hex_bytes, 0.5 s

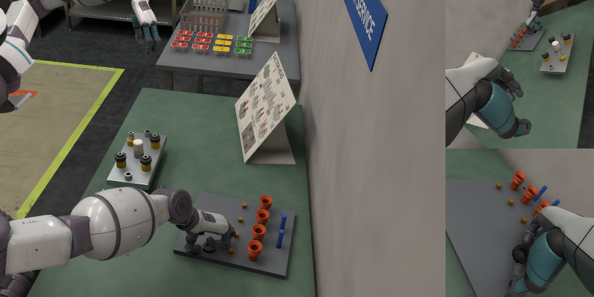R 21 963 827, 1 100 0, 95 -1 32, 29, tips 24 24 133, 25 92 135, 9 54 93. L -256 677 1570, 0 100 0, -62 0 78, 50, tips 21 -23 153, 30 -93 155, 6 -94 154. Base. Camera 981, 4 59 81, 100 -6 0

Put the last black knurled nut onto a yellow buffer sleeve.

800800800800800800D9780184180080B7AD80680080080080080080080080080095D800800800800800800800800800800800800
